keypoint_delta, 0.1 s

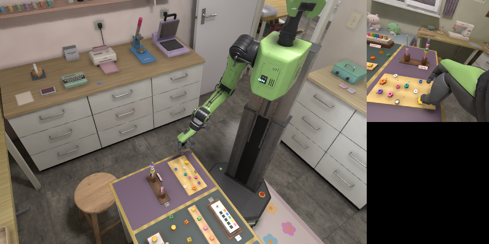R 65 1043 834, 11 94 -33, -96 1 -29, 20, tips 15 22 124, 15 71 125, 6 43 74, -10 40 66. Base. Camera 1925, 3 70 71, 100 -5 0

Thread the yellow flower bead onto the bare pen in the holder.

R509534500500503510502503505t500500500i500500500m499500500r500500500
